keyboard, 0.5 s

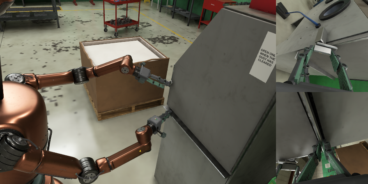R 257 835 974, 66 0 75, 0 100 0, 7. L 208 663 1049, 92 39 -4, 29 -73 -62, 59. Camera 1697, 4 57 82, 100 -7 0

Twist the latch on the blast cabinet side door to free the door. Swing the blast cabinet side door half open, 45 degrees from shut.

R> x7 L> a3 r1 w3 k17 l8 x9
